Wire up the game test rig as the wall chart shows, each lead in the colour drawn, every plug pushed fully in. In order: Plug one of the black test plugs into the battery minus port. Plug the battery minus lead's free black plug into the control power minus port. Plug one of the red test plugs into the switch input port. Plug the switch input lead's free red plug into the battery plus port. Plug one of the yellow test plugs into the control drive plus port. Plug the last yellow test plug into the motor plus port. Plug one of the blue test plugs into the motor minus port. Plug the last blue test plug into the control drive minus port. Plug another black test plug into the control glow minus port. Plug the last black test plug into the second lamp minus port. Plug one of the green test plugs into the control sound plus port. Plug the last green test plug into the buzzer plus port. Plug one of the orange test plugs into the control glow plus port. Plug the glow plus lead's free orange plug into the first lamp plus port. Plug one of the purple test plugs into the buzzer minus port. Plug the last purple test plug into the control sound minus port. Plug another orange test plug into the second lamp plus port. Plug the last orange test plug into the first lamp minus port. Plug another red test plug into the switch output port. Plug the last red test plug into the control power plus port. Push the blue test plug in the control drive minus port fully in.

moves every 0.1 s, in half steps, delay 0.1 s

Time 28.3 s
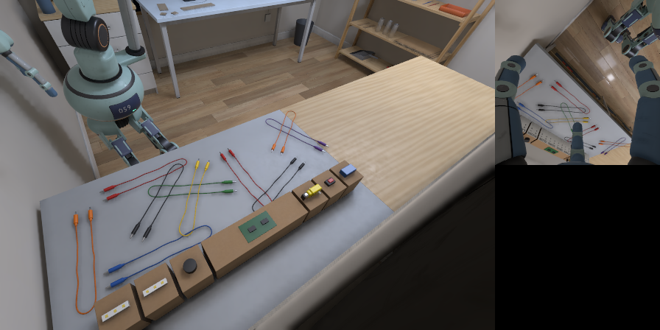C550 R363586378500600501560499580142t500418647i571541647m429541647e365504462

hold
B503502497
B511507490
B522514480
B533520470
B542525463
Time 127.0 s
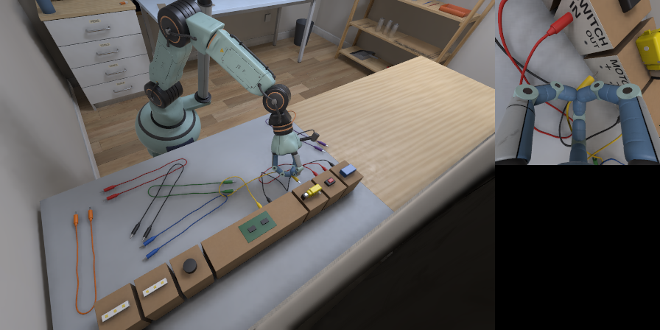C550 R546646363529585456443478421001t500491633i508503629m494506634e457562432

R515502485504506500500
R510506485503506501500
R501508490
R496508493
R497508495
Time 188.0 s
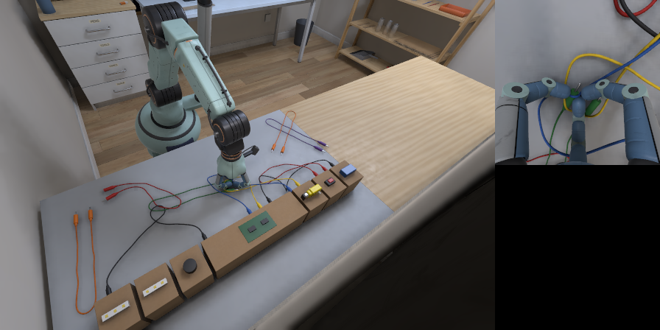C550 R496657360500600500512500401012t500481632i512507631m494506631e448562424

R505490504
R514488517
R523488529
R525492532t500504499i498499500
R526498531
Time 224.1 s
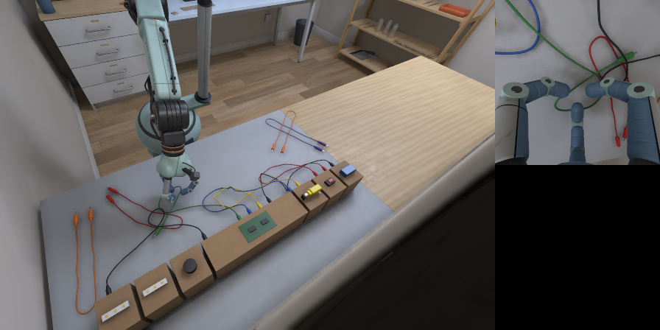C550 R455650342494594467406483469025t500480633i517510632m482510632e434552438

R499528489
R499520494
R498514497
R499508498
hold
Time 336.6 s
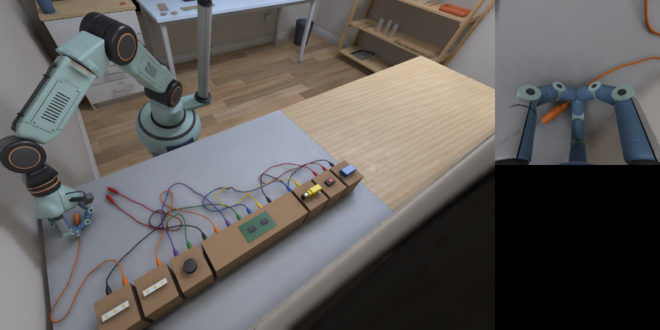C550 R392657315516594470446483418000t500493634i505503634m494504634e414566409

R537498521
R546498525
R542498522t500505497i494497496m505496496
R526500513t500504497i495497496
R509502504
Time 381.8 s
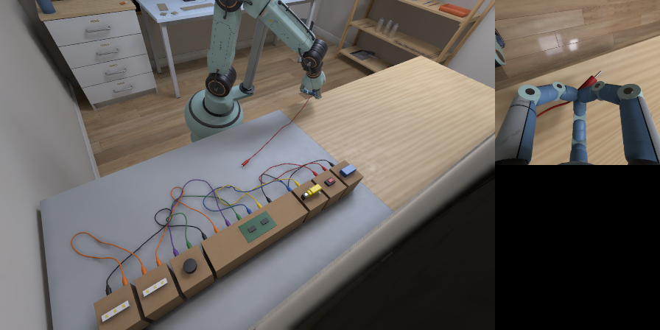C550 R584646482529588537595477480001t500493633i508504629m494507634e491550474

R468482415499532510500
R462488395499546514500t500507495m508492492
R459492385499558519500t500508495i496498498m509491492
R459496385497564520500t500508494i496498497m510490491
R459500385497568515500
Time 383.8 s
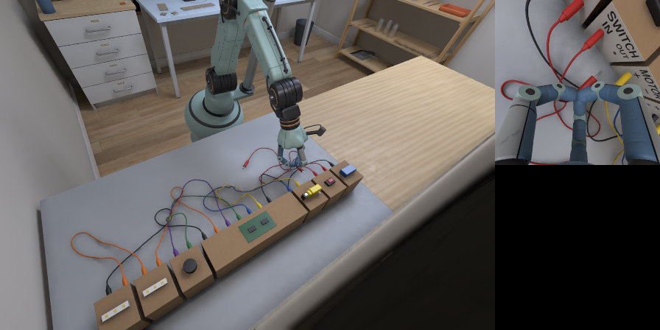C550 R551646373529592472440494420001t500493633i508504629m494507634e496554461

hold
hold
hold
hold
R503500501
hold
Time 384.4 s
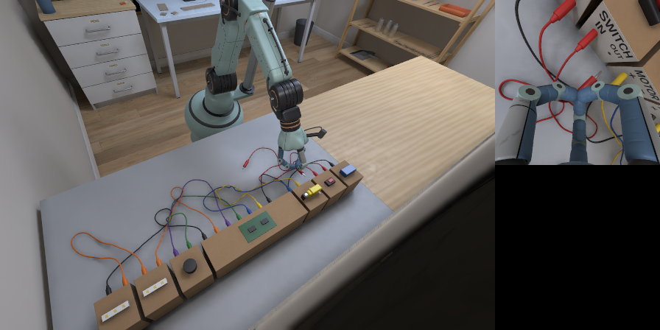C550 R551646371529591471439494421001t500493633i508504630m494507634e497554461

hold
hold
R507500496
R513500490503500501500
R518500488
R518500488503498501500
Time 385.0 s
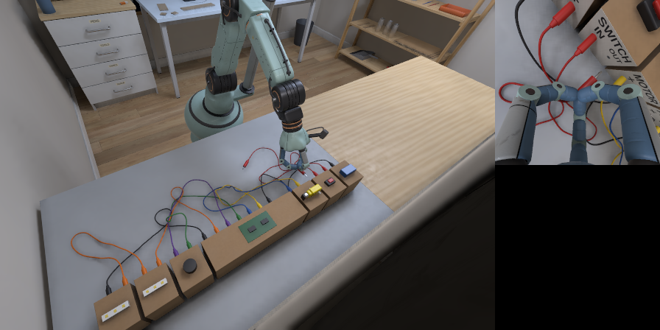C550 R553646371528592471439494421001t500493633i508504630m494507634e497555460

R516500489503498501500
R514500488
R508504489501500502500
R501508493
R499510494
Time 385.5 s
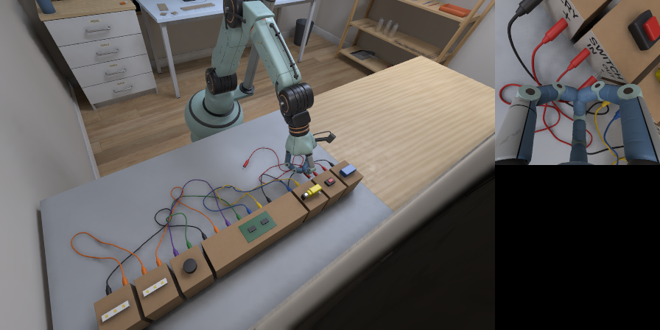C550 R556647367527593474440495420001t500493633i508504630m494507634e500558455

R499508494
R499508494
R499508494
R502502495
R506496494
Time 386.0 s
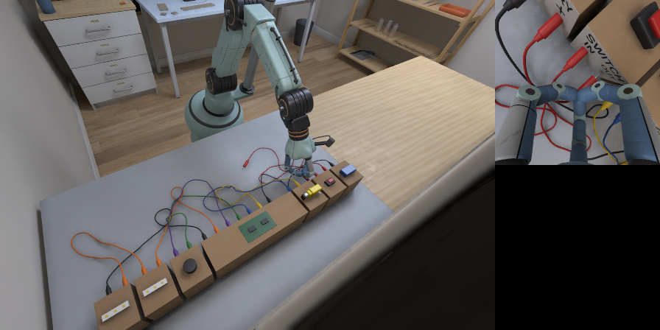C550 R556649366527592474440495420001t500493633i508504629m494507634e501559453

R508496493
R507498492t500507495i497499498m509491492
Rt500508495i496498498
Rt500509494i495498497m511491490
hold
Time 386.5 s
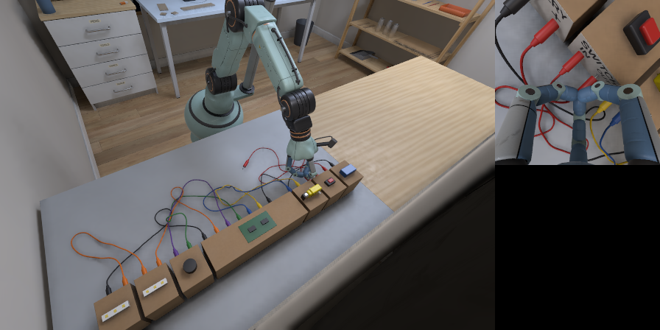C550 R557648365527593474440495420001t500493634i508504630m494507634e501559453

hold
R503500496488500491500t500510492i493496495m513489488
R504500495477500483500t500515488i487493489m519485481
R506500494470500480500t500518485i484491485m522484476
R505502493470500480500m523483475
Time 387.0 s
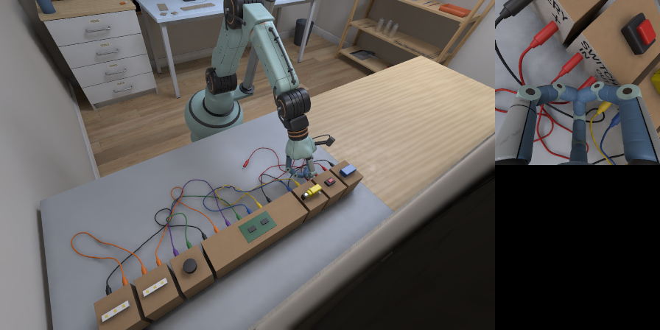C550 R558648364533588466440492421000t500493633i507504630m494507634e500557455

R504498491474500482500
R506498490477500483500
R505500488480500488500
R501502490488502495500
R505500488
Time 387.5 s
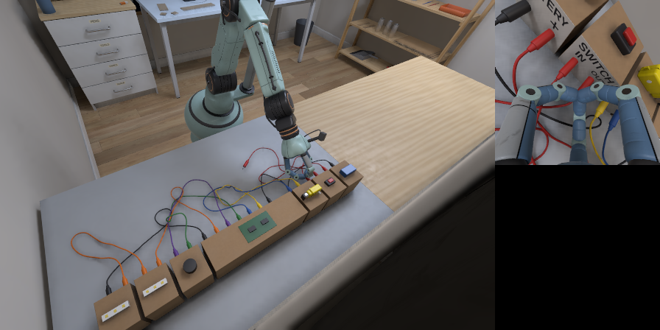C550 R559648363545573449438484423000t500493633i506504630m494507634e497555460

R507498487
hold
R504498491
R503500494
R502500495
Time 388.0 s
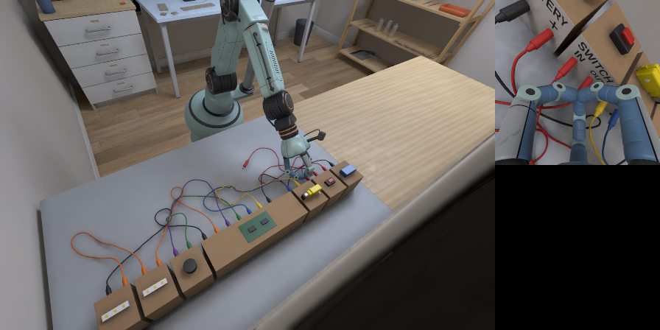C550 R559648363545572447438483424000t500493633i506504630m494507634e497555460

hold
hold
R501498497t500517487i486492486m521484477
R498498501t500507492i493496493m512490486
R497498502t500493499i505503500m497498495
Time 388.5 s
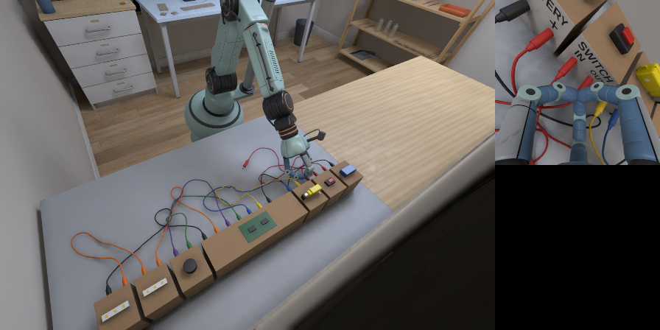C550 R558648363545572447437483424000t500493633i507504630m494507634e497554461

R496498505t500487501i510506503m489503498
R494496510t500486502i510507504m487504500
R490492515t500490501
R476482527505504497500t500496499m496502501
R461472538512510493500t500501499
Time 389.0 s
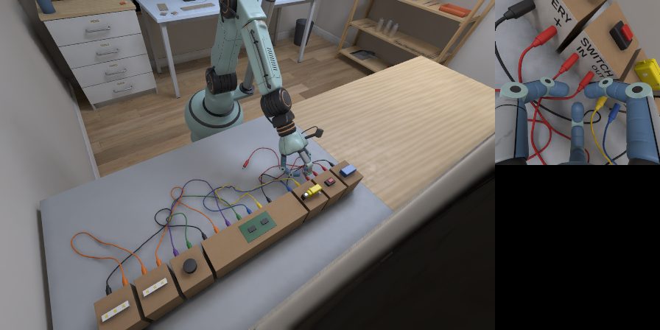C550 R556647366545572447437484424025t500478633i516510632m482510632e496553463

R447468545525520491500
R437470547536530491500
R434474546540538498500
R435476543541544507500
R435480539536550515500
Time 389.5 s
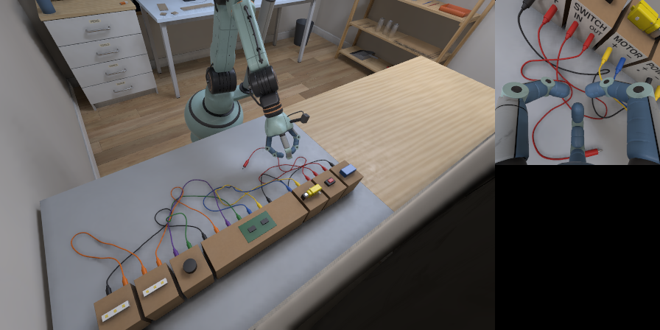C550 R539638380535584459417507445025t500480632i517510633m482511632e488548479

R434482537530556520500
R435486539520560528500
R435486539511562533500
R434490534502560533500
R439496530494552531500
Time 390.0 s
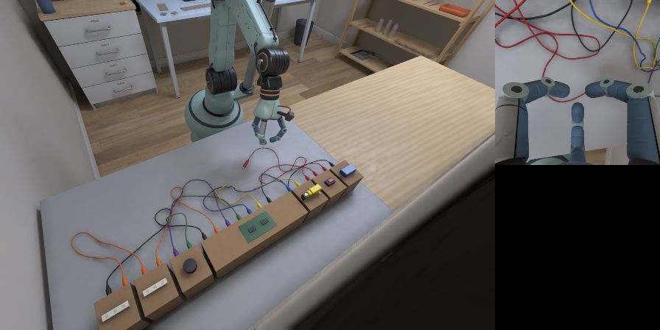C550 R522635390497593464401494491025t500480632i517510633m482511632e485547484

R452504520493536524500
R465510511497522515500
R480510505500512509500
R494504501500504504500
hold
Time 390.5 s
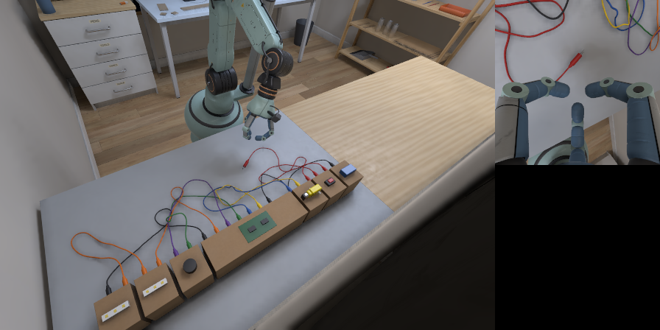C550 R511636394474590465404478516025t500480632i517510633m482511632e484547484

hold
R498530488500488500500
R494562473500476500500
R493576467500472500500
R495570471500474500500
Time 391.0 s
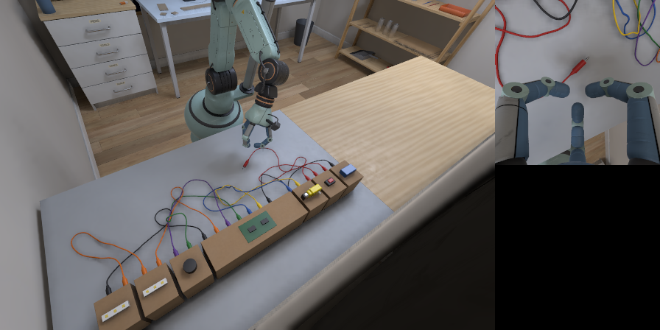C550 R511644390478590462403478505025t500480632i517510633m482511632e486548481

R495556478500482500500
R493538483
R494524490
R496516493
R497510495
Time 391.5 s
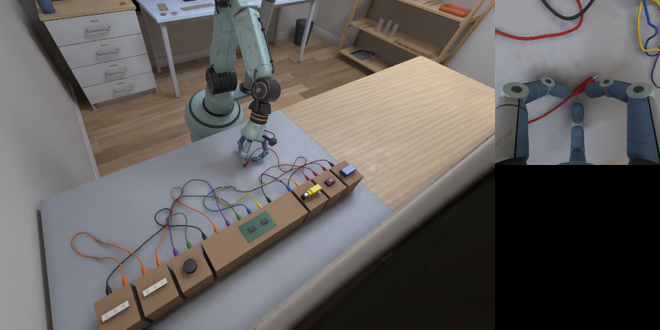C550 R509656385482590460403478495024t500480632i517510633m482511632e490550474

R499506498
R499506498m500499501
Rt500499501
hold
Rt500499502m499499502
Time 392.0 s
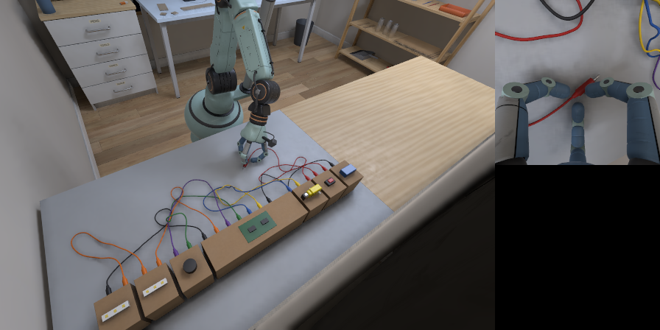C550 R509657384482590460403478495023t500481632i517510633m484510632e490550473

Rt500503502i496497500m503497502
Rt500504501m503497501
Rt500504501i496497500m503497501
Rt500504500i495497500m504497500
Rt500504500m504497500
Rt500504500m504497500
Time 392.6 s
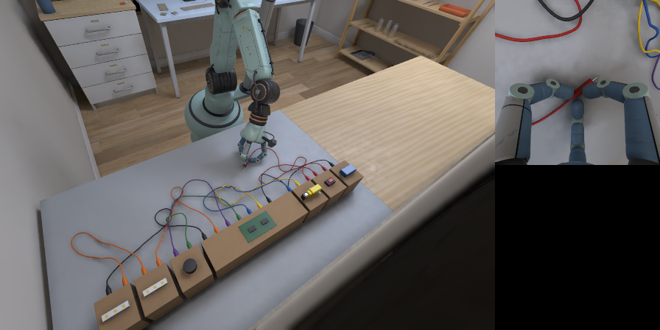C550 R509656384482590460403478495012t500487633i514508632m489506633e490550473

Rt500504500i495498500m504497500
Rt500504500m504498500
Rt500499500i495497500m501500500
Rt500501498i497498498m503498497
Rt500504497i495497497m505497495
Ri496498498
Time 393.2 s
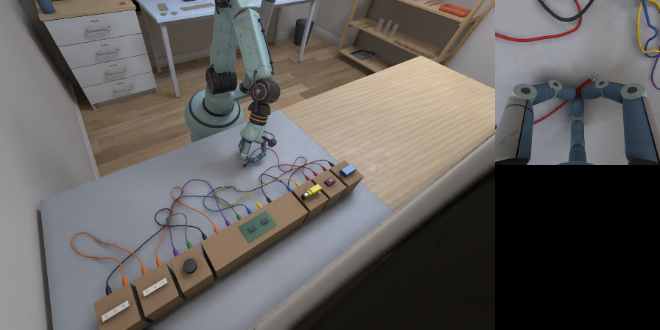C550 R509656384482590460403478495007t500489633i512507632m492505633e490550473

hold
R500506500500500500500i498499500m505496496
Rm505495496
Ri500500501m504495496
R498504501
R498500501
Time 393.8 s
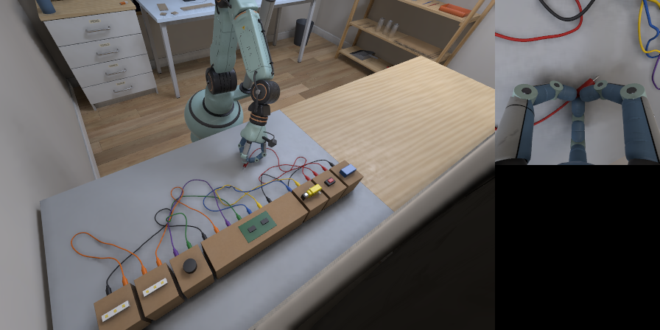C550 R509657384482590460403478495005t500490632i510506630m492506633e490550473

R500496500
R500488500
R500478500t500502498i501501502m503495497
R500470500
R500466500
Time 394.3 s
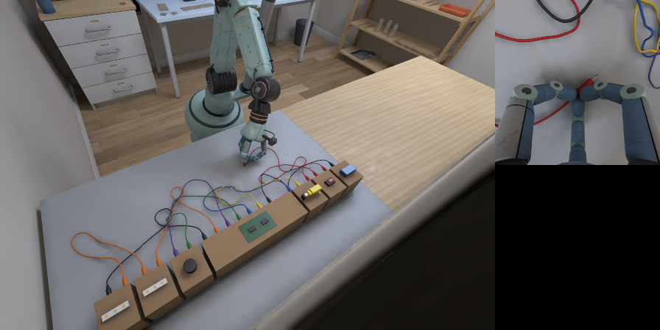C550 R509653384482590460403478495006t500490632i511507631m492505633e489549476

R500464500t500503498
R500468500
R500480500
hold
hold
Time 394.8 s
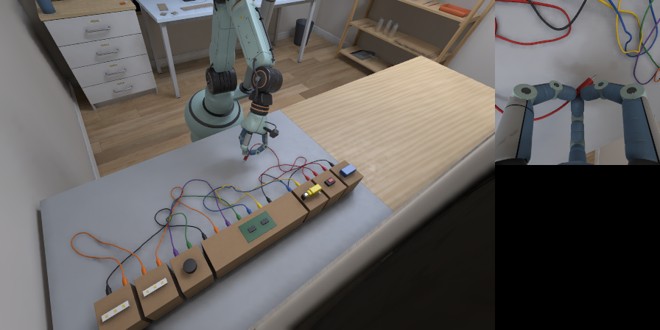C550 R509646384482590460403478495006t500489632i511507632m492505633e488548479

hold
R510486481502492499500t500505497i498498500m506494495
R522474462502478499500t500505496i498498499m506494494
R532480446501458497500t500505497i495497497m507496495
R536490437500442496500
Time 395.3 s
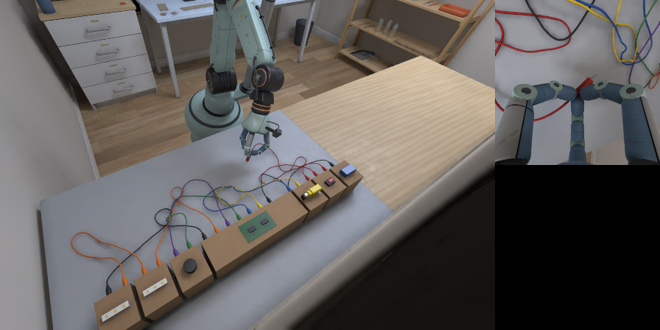C550 R512643380485590460403479487006t500489632i511506632m492505633e488549477

R535500435498434497500i496497497m508495495
R531504441494436497500t500506496i496497497m508494493
R531506444491438496500t500507496i496497498m509494493
R530508447488442495500i496498498
R528512448486448496500t500507496
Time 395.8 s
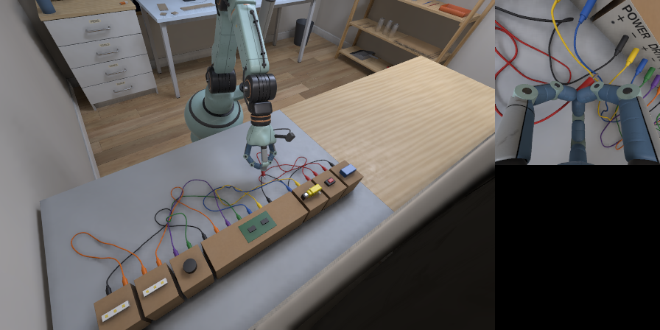C550 R522643364512589457424480438002t500491632i507503629m493506633e492551468

R526512451486456499500m510492492
R524512461490470499500
R521512468495484498500m509493493
R513506482496494497500i498499499m508493494
R504502495497498499500t500505496m507494494
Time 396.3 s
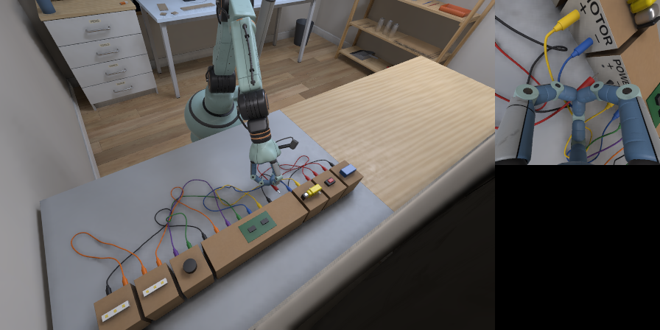C550 R529646352529585456449475418001t500491633i507503629m493506633e494556456

hold
hold
R506502494502504499500
R512504489503508498500
R509506488503506498500
